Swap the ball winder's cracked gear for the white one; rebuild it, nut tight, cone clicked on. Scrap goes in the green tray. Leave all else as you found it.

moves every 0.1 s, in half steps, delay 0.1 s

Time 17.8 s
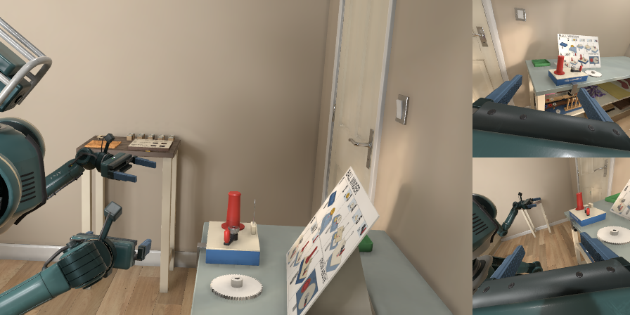C512 R447602505507518598600506492110e377627442 L434603654593507464464517408110e322640659

hold
R500496500 L500496500
R500488500e500488500 L500488500e500488500
R500476500e500476500 L500476500e500476500
R500466500e499464502 L500466500e499464498
R500458500e500458500 L500458500e500458500
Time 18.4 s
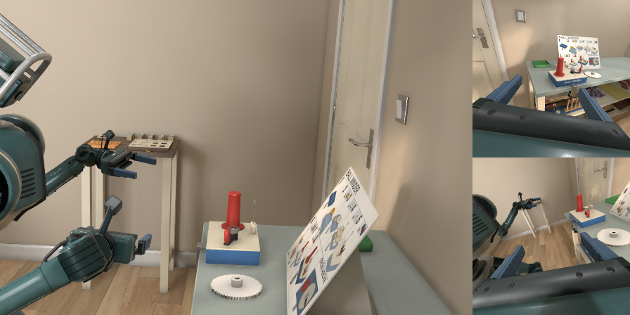C512 R447598505507518598600506492110e377624442 L434599654593507464464517408110e323638660

R500448500e502452499 L500448500e503454505
R500448500e503454497 L500448500e502454507
R500454500e502456499 L500454500e501456502
R500458500e500458500 L500458500e500458500
R500458500e500458500 L500458500e500458500
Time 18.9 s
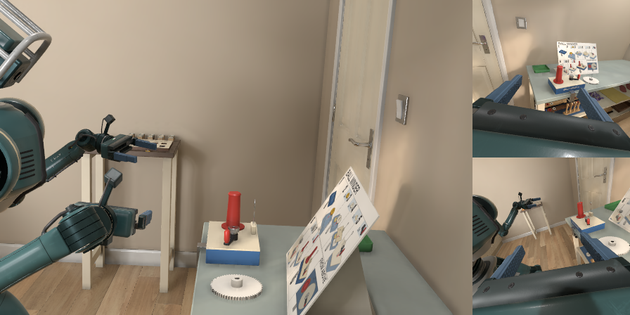C512 R447584505507518598600506492110e378610442 L434585654593507464464517408110e323624661

R500458500e500458500 L500456500e500458500
R500460500e499458502 L500460500e499458498
R500458500e499458502 L500460500e499458498
R500458500e500458500 L500458500e500458500
R500456500e500458500 L500456500e500458500
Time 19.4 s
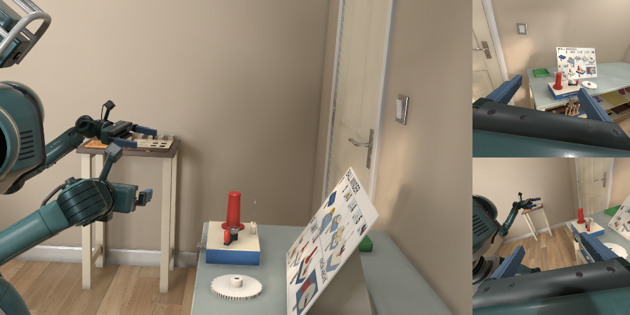C512 R447574505507518598600506492110e378601442 L434575654593507464464517408110e323615660

R500458500e500458500 L500458500e500458500
R500460500e498458499 L500460500e498458499
R500460500e498458499 L500460500e500458500
R500456500e500458500 L500456500e500458500
R500458500e500458500 L500458500e501458498
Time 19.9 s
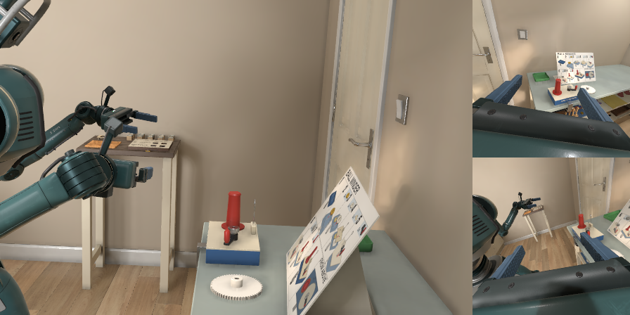C512 R447563505507518598600506492110e378590442 L434564654593507464464517408110e323604661

R500460500e499458502 L500460500e499458498
R500466500e495460503 L500466500e498460493
R500476500e495468503 L500474500e496468493
R500488500 L500488500e497482495
hold
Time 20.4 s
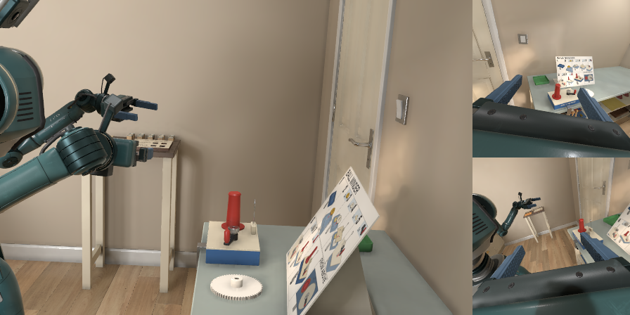C512 R447554505507518598600506492110e377579443 L434555654593507464464517408110e322593659

hold
hold
hold
hold
B501502500
B503506501
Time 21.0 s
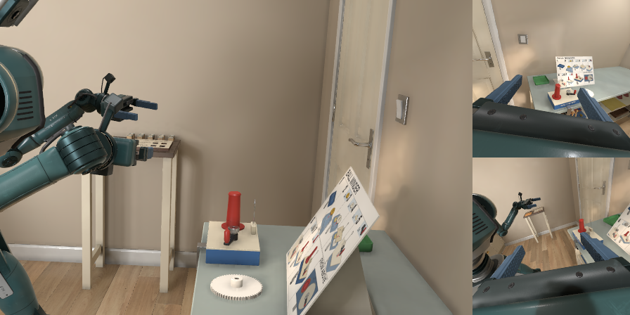C512 R447554505507518598600506492110e377579443 L435555654593507464464517408110e322593660

B505511503
B507517504
B510522505
B512527506
B514531507
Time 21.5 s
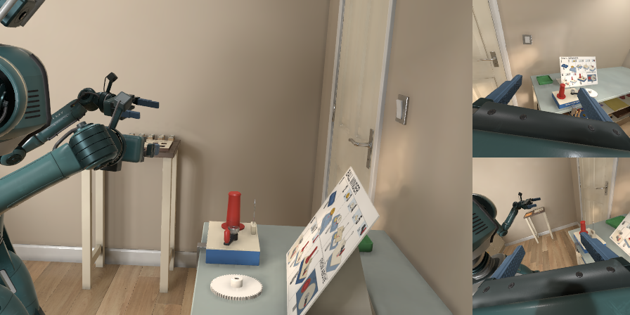C512 R449554515505518598600506494110e380579450 L435555664594507466465517408110e323593666

B516534507
B517535508
B517537508
B516537508
B516537508
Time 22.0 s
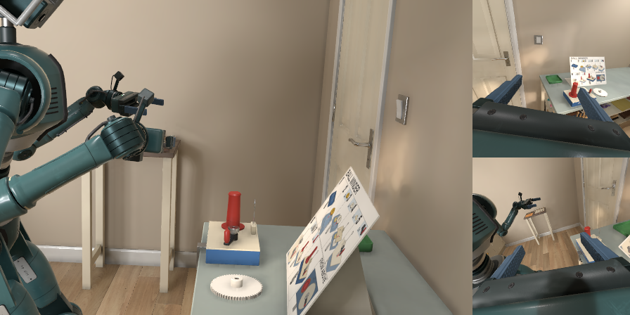C512 R454554538502518598600506496110e387579470 L436555686595507468467517407110e324593685

B516535508
B515533508
B513529507
B512525506
B510521504
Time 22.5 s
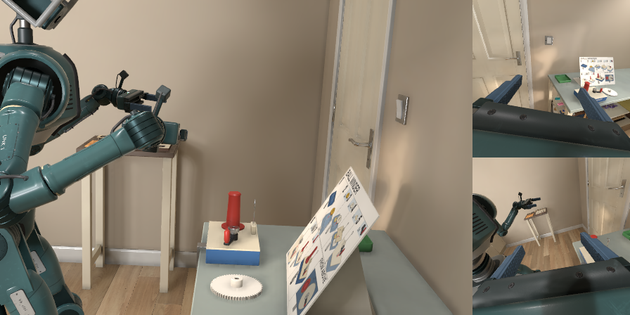C512 R459554561500518598600506499110e394579494 L436555709595507471470517406110e324593706

B507516503
B504510502
hold
hold
hold
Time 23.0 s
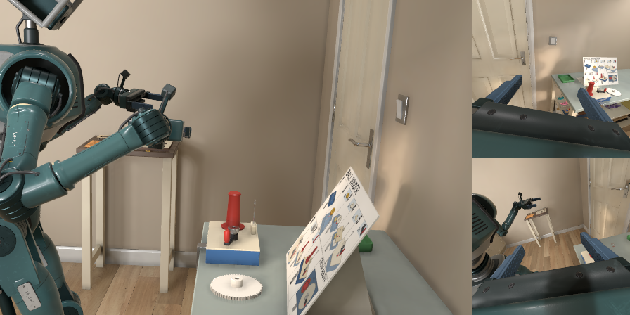C512 R459554567499518598600506500110e395579499 L436555715596507472471517406110e324593711

hold
hold
hold
hold
R508508509496504501460
R519518520491510503460
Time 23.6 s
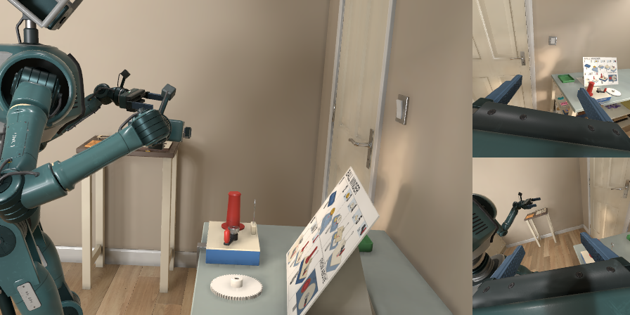C512 R460554567499518598600506500110e395579499 L436555715596507472471517406110e324593711

R531530534485518508460
R543538546480524511460
R547544552476526510500
R550546555474526509500
R550546555474528511500
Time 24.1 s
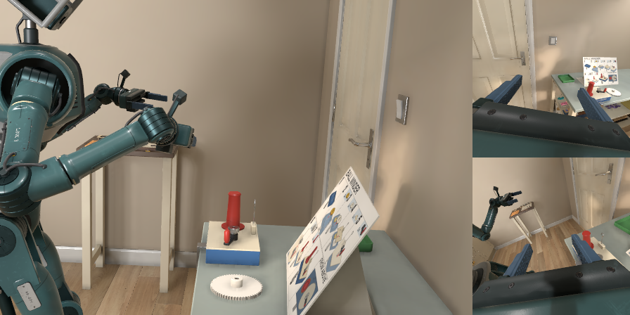C512 R468562576512533594598511483073e398573496 L436555715596507472471517406110e324593711

R549546552476528511500
R546546549476528510500e562430489
R545544545476526510500e564470511
R546542543476526510500e566516537
R548542548476528510500e572544559
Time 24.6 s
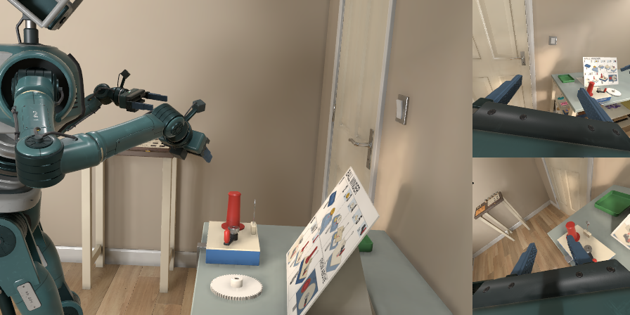C512 R482576591530556577589514456060e417561496 L436555715596507472471517406110e324592711

R550544550476528510500
R550544550474528509500
R548546550474528511500
R547544552474530511500
R546542549474528509500e562516592
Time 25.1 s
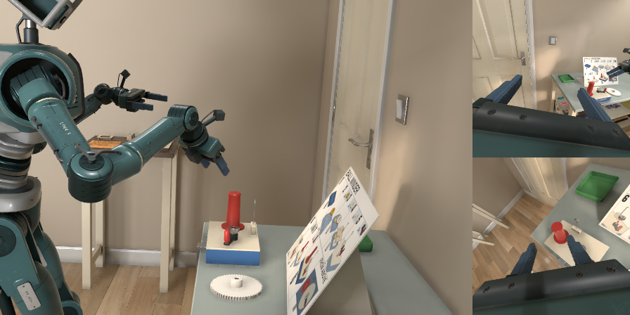C512 R495588604540575553573509433060e436573518 L436555715596507472471517406110e324592711

R544540547476526510500e557506588
R535534538481522507500
R523524528486516504500
R514512515491508502500
R507504506496504501500
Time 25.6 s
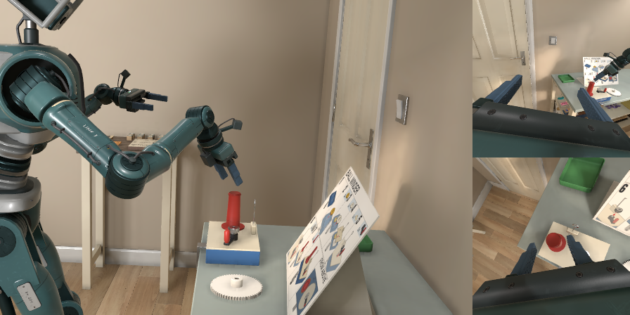C512 R504596614543585531559500419060e446574535 L436555715596507472471517406110e324593711

hold
hold
hold
R504518501
R509536505
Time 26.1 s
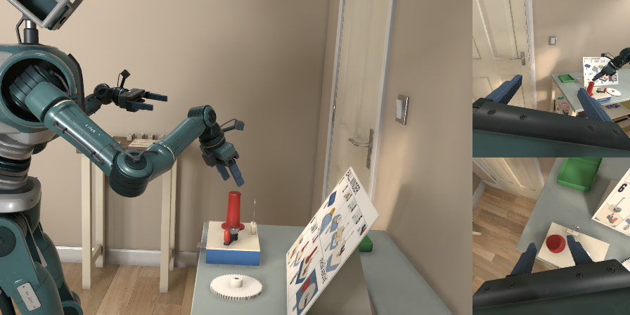C512 R504597614543585530558500418060e446574535 L436555715596507472471517406110e324593711

R510558507
R510568507
R511568505502500501500
R509558505
R507548504
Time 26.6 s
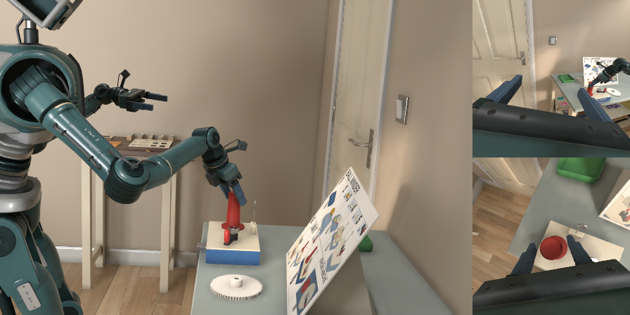C512 R507613615542585530558500418060e443578537 L436555715596507472471517406110e324593711

R505540504
R503522503
hold
R500500500
R500500500500500500463
hold
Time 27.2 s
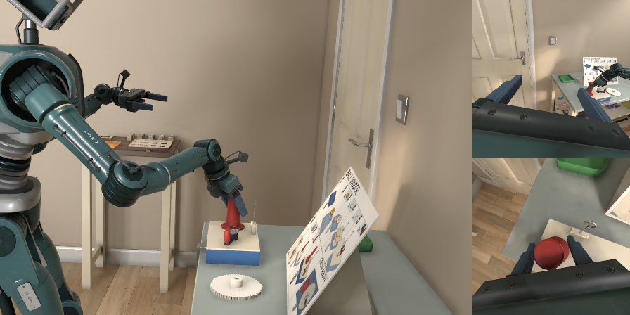C512 R508619616543585531558500418060e442580538 L436555715596507472471517406110e324593711

hold
hold
hold
hold
hold
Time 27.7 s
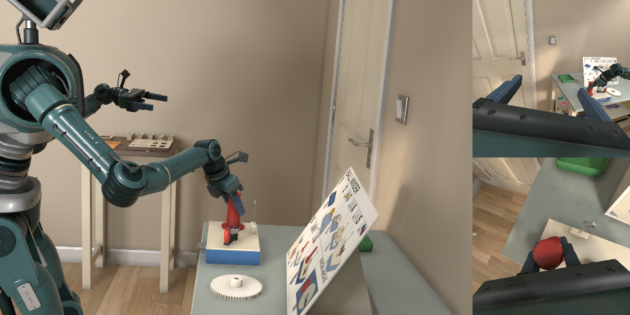C512 R508619616543585530558500418036e442580538 L436555715596507472471517406110e324593711

hold
R499494502
R499490502
R499484502
R499478502
R500484500
R500488500
hold
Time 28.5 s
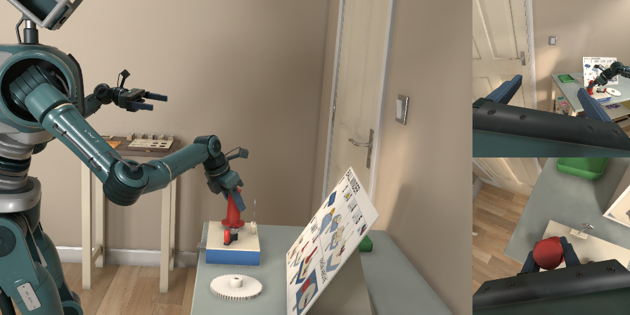C512 R508616616543585530558500418036e443579538 L436555715596507472471517406110e324593711

hold
R500500500
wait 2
R500484500
R501470502
R508466515500498500500
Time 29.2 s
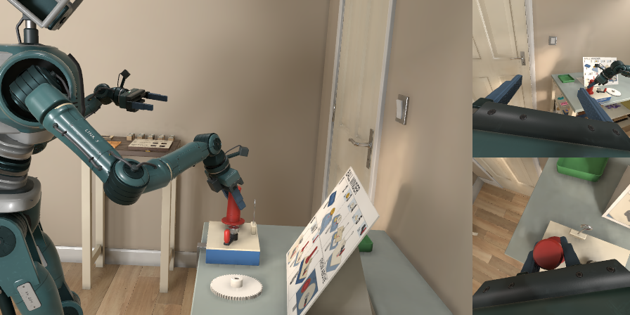C512 R508614616542585530558500418036e443579538 L436555715596507472471517406110e324593711

R516474530
R528492552500496500500
R539510570500494500500
R546520583500494500500
R546522583501494498500
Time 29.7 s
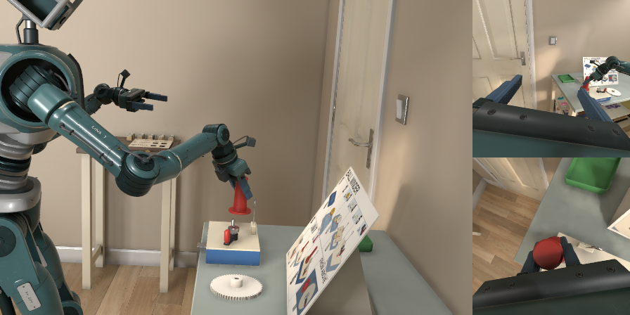C512 R514610626541585532560501420036e448576549 L436555715596507472471517406110e324593711

R537530565
R526542545501496498500
R514554523
R506558508
R501552498
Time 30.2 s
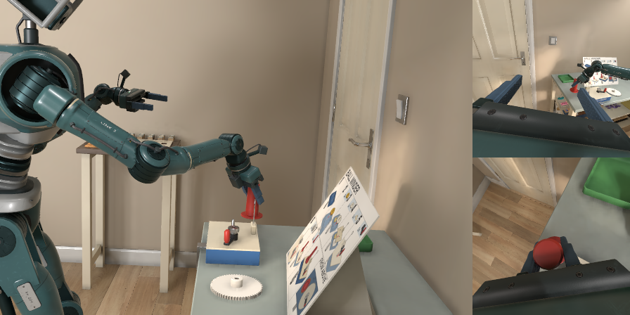C512 R522620641540585534563501423036e450574567 L436555715596507472471517406110e324593711

R501542498
R500532500
R500526500
R500516500
hold
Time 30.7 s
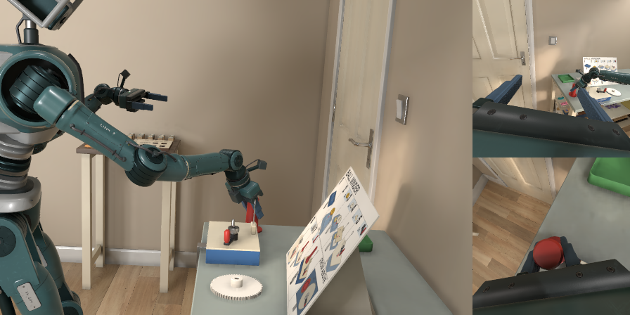C512 R522631641540585534563500423036e448577569 L436555715596507472471517406110e324593711

hold
R500500500
hold
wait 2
R500502500500500500524
hold
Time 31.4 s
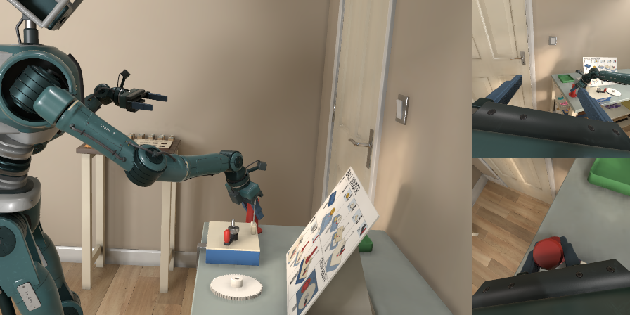C512 R522631641540585534563500423036e448577569 L436555715596507472471517406110e324593711

hold
hold
hold
hold
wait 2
R497484497
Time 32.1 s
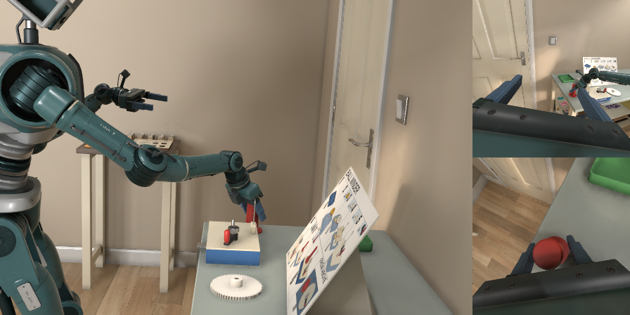C512 R522631641540585534563500423060e448577569 L436555715596507472471517406110e324593711

R492466493
R488446490
R486434490
R487426488499500502500
R486428483499502504483
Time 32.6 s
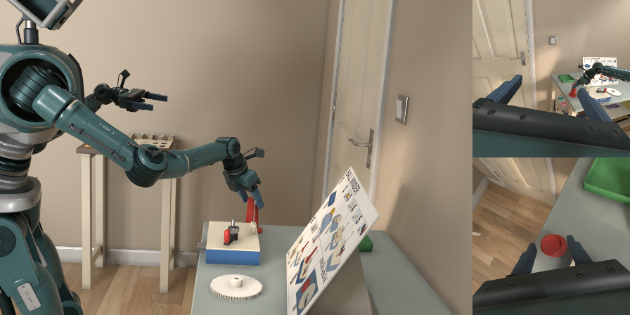C512 R520619639541585534563500423060e450575564 L436555715596507472471517406110e324593711

R486438471498512508500
R486450456496520513500
R487458446494526519500
R487466440494530521500
R486476435494532521500
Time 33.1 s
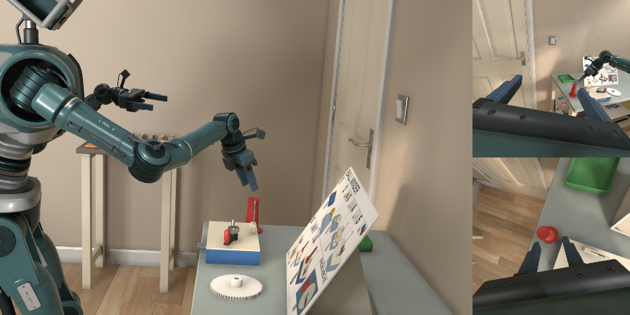C512 R516603627535591524548505412043e453570556 L436555715596507472471517406110e324593711

R484482435494532521500
R483490432494530521500
R483498430494530521500
R483506430493532523500e494504477
R483512432493532523500e493508481
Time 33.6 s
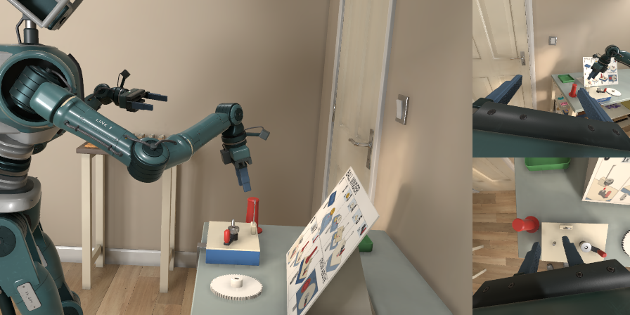C512 R512601611523597512523506403043e453569550 L436555715596507472471517406110e324593711

R482522434494530521500
R483530439494530521500
R484534443494530521500
R484536447494528519500e494502479
R487528459495522515500e496496478
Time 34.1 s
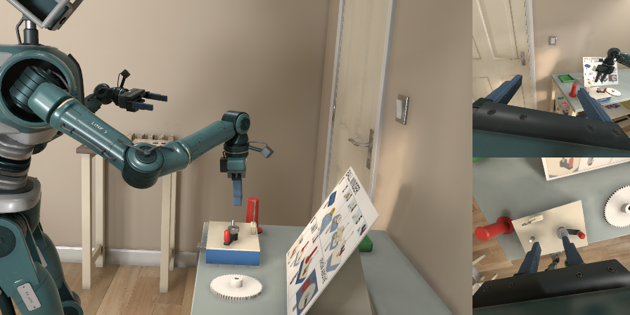C512 R507607595506600502494503400043e451571545 L436555715596507472471517406110e324593711

R492518472497516510500e499494483
R495510488498508506500
R499504496
hold
hold
